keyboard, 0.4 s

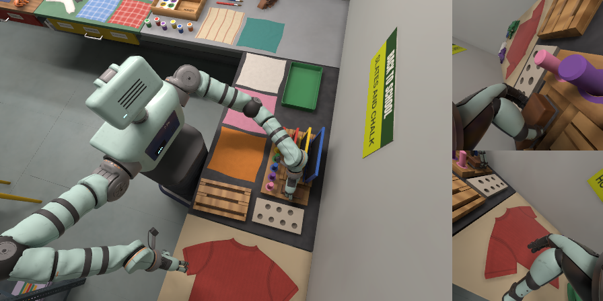R -244 877 -94, -11 99 6, 87 12 -47, 81, tips 13 -10 103, 18 89 104, 3 90 105. L 237 1002 176, 27 96 -8, 29 0 96, 36, tips 13 -12 104, 17 -61 105, 4 -62 105. Base. Camera 1049, -6 93 36, 100 6 0

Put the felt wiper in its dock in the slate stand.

L> f10 x15
